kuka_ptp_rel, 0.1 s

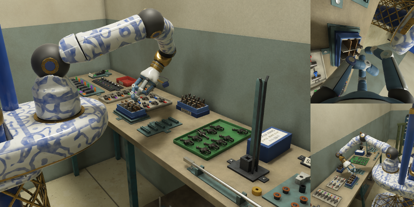R joints 19 71 54 81 -30 89 -128, 428 126 99, -66 6 -75, -72 21 66, 24, tips 0 28 101, 13 8 146, -13 8 147. Torso joints 523. Base. Camera -178 -898 539, 53 77 -37, 81 -58 -4

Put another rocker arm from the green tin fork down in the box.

PTP_REL {A1 1.32, A2 -2.81, A3 -1.88, A4 2.86, A5 -0.97, A6 -2.61, A7 4.15}
